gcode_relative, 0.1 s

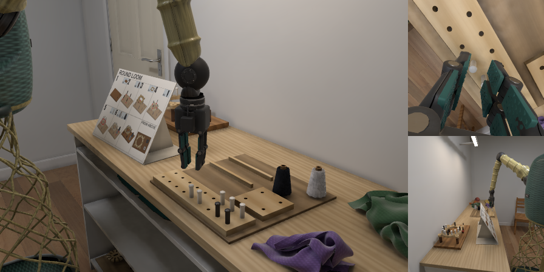R 427 -666 128, 0 1 -100, 62 -78 -1, 26. Base. Camera -97 -1460 521, 55 77 -33, 81 -58 -1

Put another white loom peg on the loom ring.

G91 G1 X-0.1 Y-0.8 Z-8.3
